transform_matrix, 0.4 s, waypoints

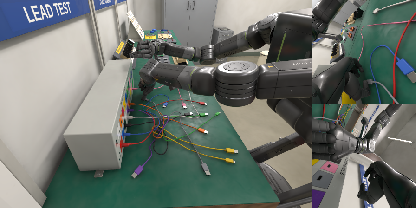R 658 -193 207, 90 44 2, -43 87 23, 10, tips 17 29 107, 17 65 108, 6 44 74, -10 40 66, -21 40 60. L 609 -179 4, 40 -10 -91, 25 97 0, 15, tips 17 -26 106, 17 -68 108, 7 -44 74, -10 -40 66, -21 -39 60. Base. Camera 569 512 431, -2 -83 -56, -100 4 -2
right matrix: -0.081 -0.432 0.898 0.658 0.212 0.873 0.439 -0.193 -0.974 0.226 0.021 0.207; gripper: 0.010; thumb: 0.017 0.029 0.107; index: 0.017 0.065 0.108; middle: 0.006 0.044 0.074; ring: -0.010 0.040 0.066; little: -0.021 0.040 0.060
left matrix: -0.883 0.253 0.396 0.609 0.231 0.968 -0.102 -0.179 -0.408 0.002 -0.913 0.004; gripper: 0.015; thumb: 0.017 -0.026 0.106; index: 0.017 -0.068 0.108; middle: 0.007 -0.044 0.074; ring: -0.010 -0.040 0.066; little: -0.021 -0.039 0.060
base: 0.000 0.000 0.000

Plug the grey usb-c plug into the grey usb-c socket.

right gripper: 0.011; index: 0.017 0.064 0.108; middle: 0.006 0.044 0.075; ring: -0.010 0.040 0.065
left matrix: -0.880 0.270 0.391 0.611 0.247 0.963 -0.107 -0.177 -0.406 0.002 -0.914 0.009; gripper: 0.016; thumb: 0.019 -0.024 0.108
